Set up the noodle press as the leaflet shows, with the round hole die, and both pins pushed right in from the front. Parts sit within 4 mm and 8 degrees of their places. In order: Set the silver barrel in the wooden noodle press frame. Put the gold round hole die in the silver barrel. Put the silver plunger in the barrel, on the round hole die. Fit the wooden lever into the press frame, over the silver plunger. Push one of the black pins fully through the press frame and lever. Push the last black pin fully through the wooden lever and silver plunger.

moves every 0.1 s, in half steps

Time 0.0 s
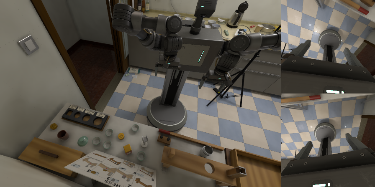C551 R536639399500600500401500516110e475563417 L605652384500600500401500516110e666563380

hold
B504500497
B516500491
B531500482
B545499475
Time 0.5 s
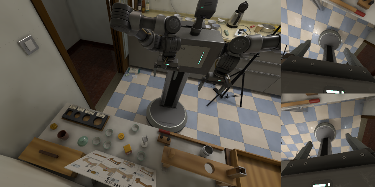C551 R532638394500600499402500520110e473563414 L601651377500600499402500520110e662563372

B554498469
R495504493 B559498466
L496500498 B557498469
B552499472
B541499477
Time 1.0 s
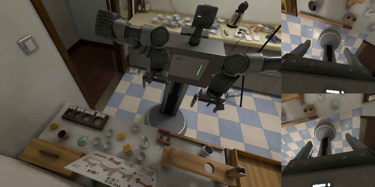C551 R515639371500600500405500531110e460563399 L582652346500600500405500531110e643563336

B527499484
R504496505 B512500493
hold
R506496510 L506496510
hold
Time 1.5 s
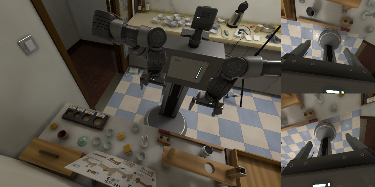C551 R513639369500600499405500532110e456563396 L579652342500600500405500533110e638563328

hold
hold
hold
hold
hold
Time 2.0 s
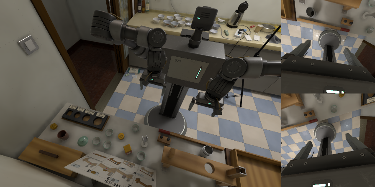C551 R513639368500600500405500533110e456563396 L579652342500600500405500533110e638563328

hold
hold
L498494490501488498500
L500488479499476497500
L503492461497460496500
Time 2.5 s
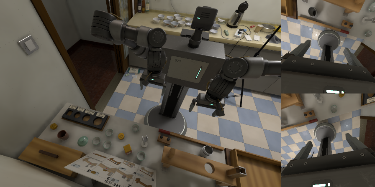C551 R513639368500600500405500533110e456563396 L579650339501600500403501522110e638563328

L505504444497450494464
L506518433497442494500
L508526430497438494500
L512532436497438494500e491512491
L515534442497438494500e488502498
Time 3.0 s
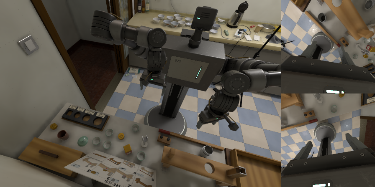C551 R513639368500600500405500533110e456563396 L581656323507600500405507471074e636567325

L516532449495440493500
L517532455495440493500
L517536459495440493500
L520538463495438493500
L521538468497438494500
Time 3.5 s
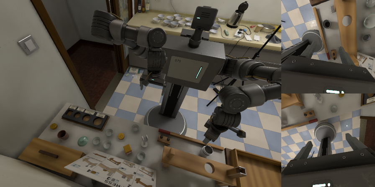C551 R513639368500600500405500533110e456563396 L586665312513599502434511425074e634572321

L521534473497438494500
L522534476495440493500
L522536480496440491500
L523538483498438492500e502526488
L522538484497438494500e501512494
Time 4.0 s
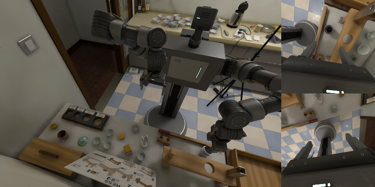C551 R513639368500600500405500533110e456563396 L592674307517598508483511402074e634580316

L523538487495440493500e504514493
L523536492495440493500e508522489
L523538494497440494500
L523538494497438494500
L522540496498438492500
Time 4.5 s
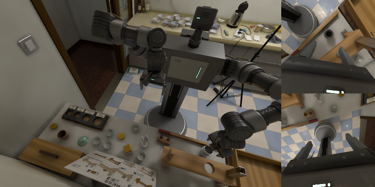C551 R513639368500600500405500533110e456563396 L597684305518597515537507407074e637587313

L520540497498438492500
L518542500498438492500
L515542501497440494500
L514542503497444494500
L510540503498452495500
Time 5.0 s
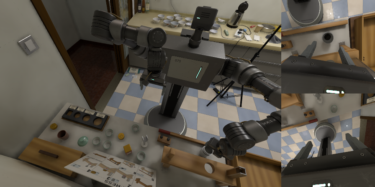C551 R513639368500600500405500533110e456563396 L602695305515597521579502438074e642598310

L507530504497464496500
L503520504499476497500
L501510503
L500504500500496500500
hold
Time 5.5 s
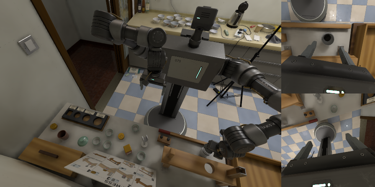C551 R513639368500600500405500533110e456563396 L602699305513597523587500451074e644602309

hold
hold
L502518508
L504536514
L507554517e497532494
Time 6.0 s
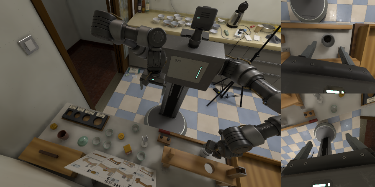C551 R513639368500600500405500533110e456563396 L603703307513597523587500451074e645605308

L508558515e497534494
L507552513e498530495
L506538510
L505528507
L503524506
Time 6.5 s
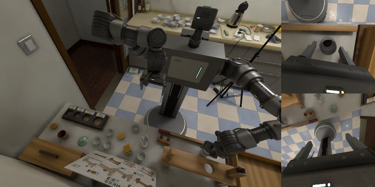C551 R513639368500600500405500533110e456563396 L604714310513597523587500451074e644612307

hold
hold
L500500500
L500500500500500500460
L500500500500500500460
L500500500500500500460
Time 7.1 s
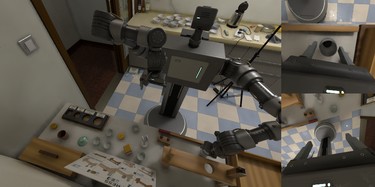C551 R513639368500600500405500533110e456563396 L604716310513597523587500451063e644613307

L500500500500500500460
L499500502500500500460
L499500502500500500490
L499500502500500500490
L500500500500500500490
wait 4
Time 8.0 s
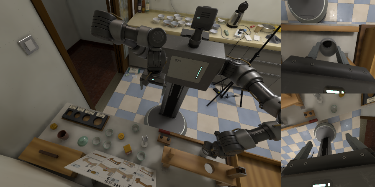C551 R513639368500600500405500533110e456563396 L604716310513597523587500451051e644613307

L500476500500498500500
L500450500498492499500
L496418498497476501500
L493396496497460501500
L488384484496448503500
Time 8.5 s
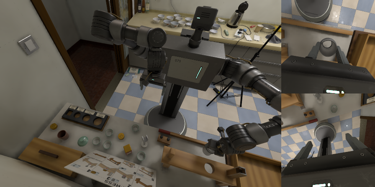C551 R513639368500600500405500533110e456563396 L604698309508597523595500469051e650605309

L483384473496440503500
L478396456499438502500e517448518
L472410442502438501500e495442518
L466428428502438501500e476454512
L463448421502440501500e465478502
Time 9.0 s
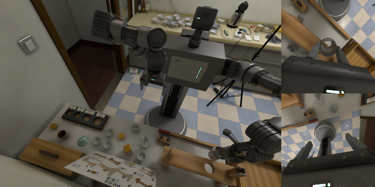C551 R513639368500600500405500533110e456563396 L597676295494597523597501523051e652591313

L465476422502444501500e461502493
L471504432503450499500
L483526455503462499500
L492532477502476501500
L498522495500490500500
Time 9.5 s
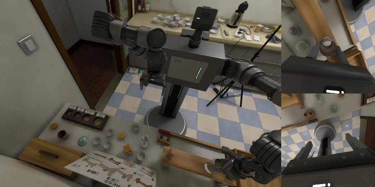C551 R513639368500600500405500533110e456563396 L592679283486596522584500554051e645595311

L500506500
hold
L499496502500500500500
hold
hold
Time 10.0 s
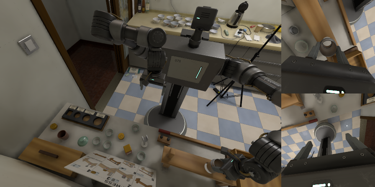C551 R513639368500600500405500533110e456563396 L592679283486597522584500554051e645596311

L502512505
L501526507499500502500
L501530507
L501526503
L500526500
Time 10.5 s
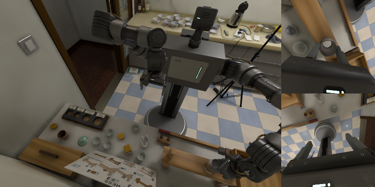C551 R513639368500600500405500533110e456563396 L592685284485597521584501554051e647600310

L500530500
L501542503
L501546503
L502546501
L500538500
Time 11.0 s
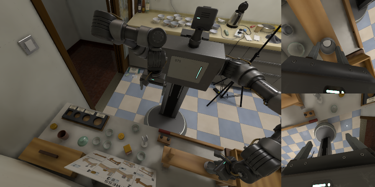C551 R513639368500600500405500533110e456563396 L592695283485597521584501555050e647606308

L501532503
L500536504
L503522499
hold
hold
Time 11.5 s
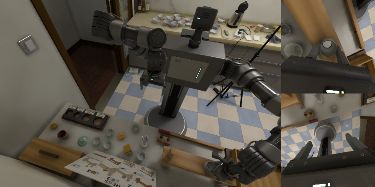C551 R513639368500600500405500533110e456563396 L592699284486597522584500554051e646609308

hold
hold
L502502501500500500517
hold
hold
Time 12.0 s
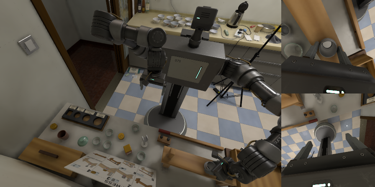C551 R513639368500600500405500533110e456563396 L592700284486597521584500554067e646609308

hold
hold
hold
L499488497
L502468496
L506448494500496500500
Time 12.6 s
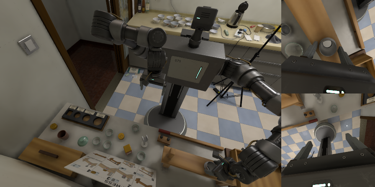C551 R513639368500600500405500533110e456563396 L592697283485597521584501554068e646608308

L507440495500492500500
L515426497499482502500e531454514
L527410501500466504500
L539398498498452508500
L546398495498444508500
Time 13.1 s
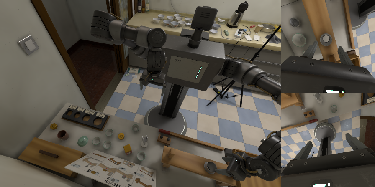C551 R513639368500600500405500533110e456563396 L597677283478596516570503572068e658598313

L542410489498446508500e576464536
L534426484499450506500e555462534
L520450484499460506500e537474524
L509472487498472504500
L504488493499484502500
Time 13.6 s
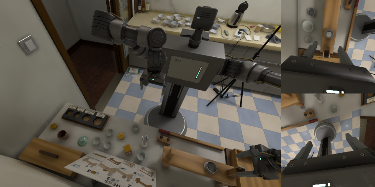C551 R513639368500600500405500533110e456563396 L605661279469595504536508593068e672591320

L502496496
hold
L500500500500500500500
hold
hold
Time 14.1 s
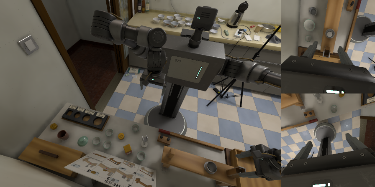C551 R513639368500600500405500533110e456563396 L605660279469595503533508594068e672591320

B500500496
B500500489
B500500480
L495500502 B500500472
R496500503 B500500464
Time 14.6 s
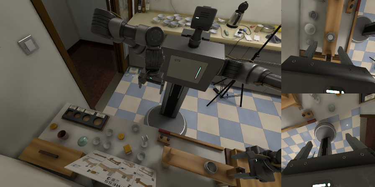C551 R510639371500600500407500537110e454563402 L597660278469595504538508592068e666591316

B500500456
B500500449
B500500444
L497498501 B500500438
R499500502 B500500432
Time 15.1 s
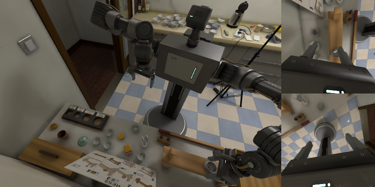C551 R498639386500600500416500554110e450563427 L566660277470595510555508583068e641591301

B500500427
B500500423
B500500419
L499500502 B500500417
B500500415
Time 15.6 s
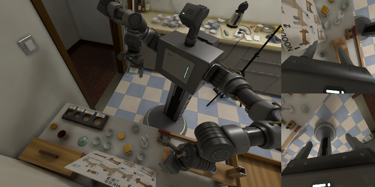C551 R486639411500600500435500576110e451563464 L521660288474595518576508564068e599591289

R499500502 B501500414
B501500415
B500500415
B500500415
B500500419
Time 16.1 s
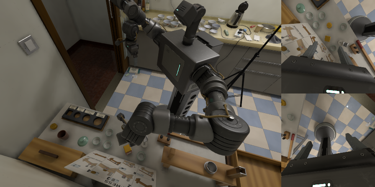C551 R482639441500600500461500592110e465563502 L476660313481595525592508538068e552591290

B500500421
B500500425
L501500498 B500500429
B500500434
B500500440
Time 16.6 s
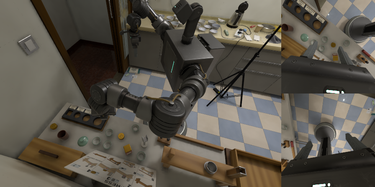C551 R486639467500600500487500599110e486563530 L447660345489595529599508511068e513591303

B500500446
B500500454
L502500496 B500500460
B500500468
R500500496 B500500476
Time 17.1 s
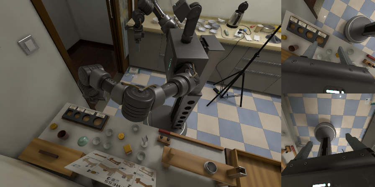C551 R492639482500600500504500600110e503563544 L433660368494595531600508495068e492591315

B500500485
L502498496 B501500492
B505500497
L501500498 B514500499
B526500499
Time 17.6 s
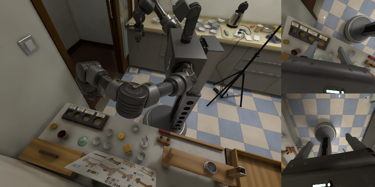C551 R492639484499600500507500600110e504563546 L430660372494595531599509492068e486591318

B538500497
B549500496
B557500495
B562500495
B566500494
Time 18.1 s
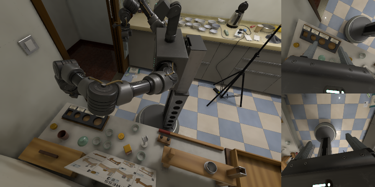C551 R466639487500600500508500600110e479563549 L402660376495595531599508491068e459591321

B566500494
B564500495
B559500495
B552500496
B542500496
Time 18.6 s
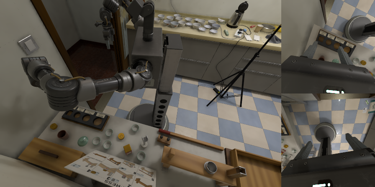C551 R434640492500600500510500600110e449563553 L368661382496595531599508489068e425591326

R507496499 B532500497
B519500498
hold
hold
hold
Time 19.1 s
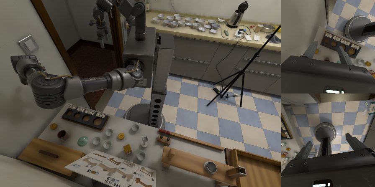C551 R425639493500600500511500599110e441563555 L359660384496595531599508488068e414591327

hold
hold
hold
hold
hold
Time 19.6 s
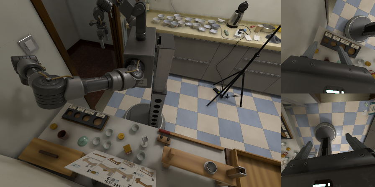C551 R425639493500600500510500599110e440563554 L360660383496595531599508489068e415591327

L498500495498488499500
L489506487497476496500
L476526473497460496500
L465546459497450494497
L457568445497442494500
